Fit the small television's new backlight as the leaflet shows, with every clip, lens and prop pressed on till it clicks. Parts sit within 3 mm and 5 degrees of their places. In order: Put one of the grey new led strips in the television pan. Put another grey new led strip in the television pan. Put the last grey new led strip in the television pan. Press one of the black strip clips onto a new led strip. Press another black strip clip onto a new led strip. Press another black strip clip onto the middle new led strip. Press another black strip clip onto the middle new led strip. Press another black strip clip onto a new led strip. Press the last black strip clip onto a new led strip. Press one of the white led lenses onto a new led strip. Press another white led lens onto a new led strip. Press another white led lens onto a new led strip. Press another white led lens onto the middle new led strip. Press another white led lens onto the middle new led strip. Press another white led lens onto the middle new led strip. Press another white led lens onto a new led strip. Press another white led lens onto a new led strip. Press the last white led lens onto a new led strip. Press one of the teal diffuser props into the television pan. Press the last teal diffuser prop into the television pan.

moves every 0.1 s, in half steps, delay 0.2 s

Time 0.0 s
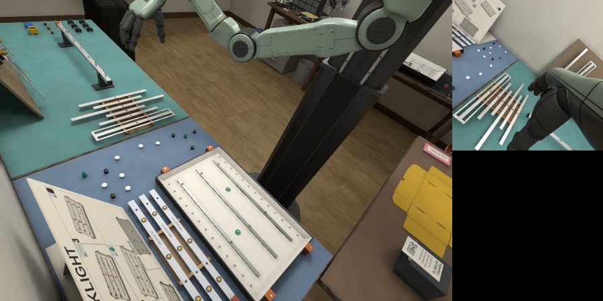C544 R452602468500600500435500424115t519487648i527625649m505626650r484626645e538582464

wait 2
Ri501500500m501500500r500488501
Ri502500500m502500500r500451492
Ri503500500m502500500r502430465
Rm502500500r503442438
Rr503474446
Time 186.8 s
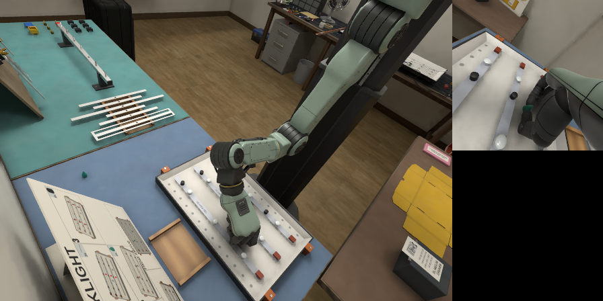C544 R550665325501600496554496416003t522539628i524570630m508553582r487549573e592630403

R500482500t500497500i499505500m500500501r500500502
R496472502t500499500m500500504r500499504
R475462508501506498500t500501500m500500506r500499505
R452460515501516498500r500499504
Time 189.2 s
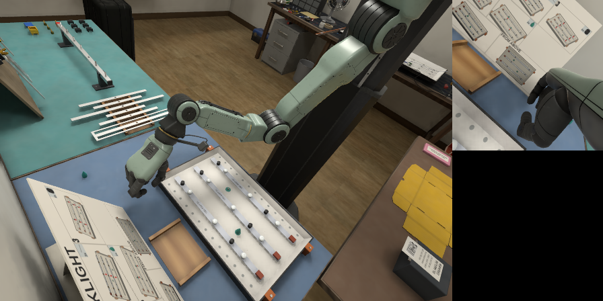C544 R478655348498600497436496423009t522536628i524576630m508552589r487548579e572622407

R430500520500538503500
R430498520500538503500
R430498520502538501500
R430500520502538501500
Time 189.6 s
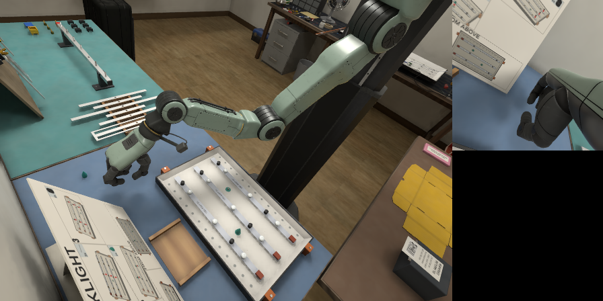C544 R462655353496600497417495444009t522536628i524576630m508552589r487548579e565618405

R427500521500536503500
R426500522500532503500
R424502524500520503500
R426506522
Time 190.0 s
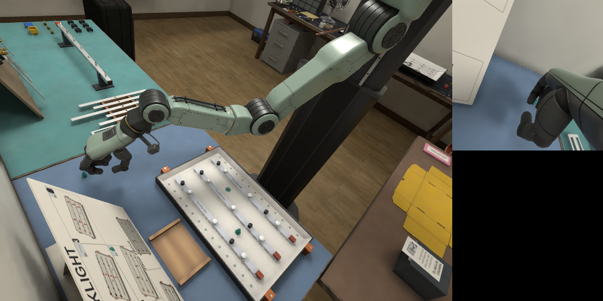C544 R446655358496600498405496470009t522536628i524576630m508552589r487548579e555611402

R447514514502502501500
R474520507
R490516502
hold
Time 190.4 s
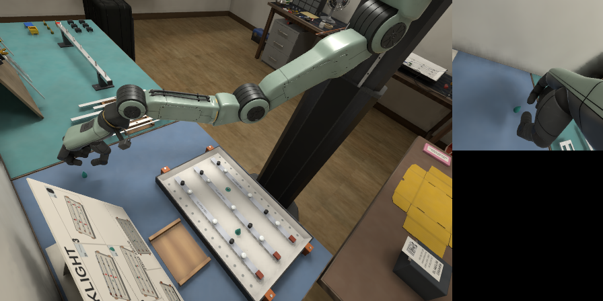C544 R431657363496600499402496478009t522536628i524576630m508552589r487548579e544599401

hold
hold
R498512490
R495526481
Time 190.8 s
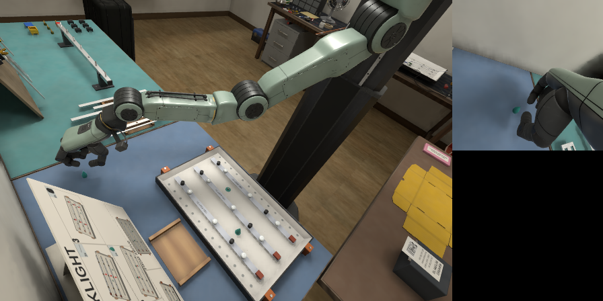C544 R430658363495600499402495479009t522536628i524576630m508552589r487548579e542598401

R494534482
R498536490t500501500i500499500
R500530497t500505500i501496500
R500520500
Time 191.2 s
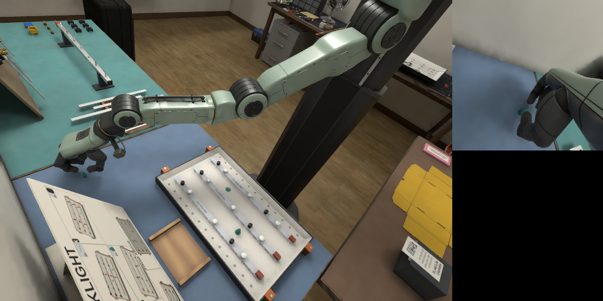C544 R429663360496600499402496478009t522536628i524576630m508552589r487548579e540594399

Ri500496500
Ri500496500
Ri500496500
Rt500498500i500499500
